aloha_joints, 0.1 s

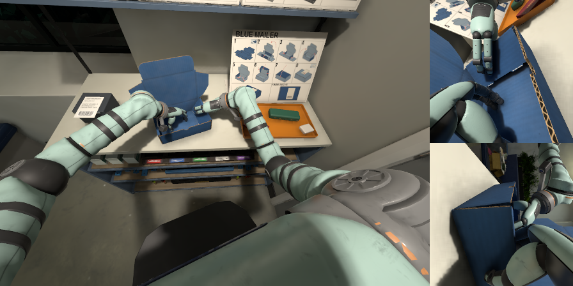R joints 30 18 4 91 89 -85 -69, 575 -175 38, 61 18 -77, -3 98 21, 29, tips 13 24 105, 18 67 106, 3 63 105. L joints 69 22 -60 71 82 -60 9, 555 -53 14, 0 0 -100, -46 89 0, 65, tips 12 -2 104, 18 -79 105, 3 -80 104. Torso joints 223. Base. Camera 136 -29 530, 46 -23 -86, -37 -93 6
[1.206, 0.390, -1.055, 1.245, 1.437, -1.044, 0.163, 0.80, 0.012, -0.002, 0.104, 0.018, -0.079, 0.105, 0.003, -0.080, 0.104, 0.527, 0.314, 0.072, 1.582, 1.550, -1.492, -1.211, 0.36, 0.013, 0.024, 0.105, 0.018, 0.067, 0.106, 0.003, 0.063, 0.105, 0.223, 0.000, 0.000, 0.000]

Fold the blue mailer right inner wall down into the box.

[1.198, 0.387, -1.058, 1.233, 1.435, -1.037, 0.148, 0.80, 0.012, -0.001, 0.104, 0.018, -0.078, 0.105, 0.004, -0.079, 0.105, 0.532, 0.320, 0.060, 1.587, 1.513, -1.491, -1.210, 0.29, 0.013, 0.029, 0.105, 0.018, 0.066, 0.106, 0.004, 0.062, 0.105, 0.222, 0.000, 0.000, 0.000]
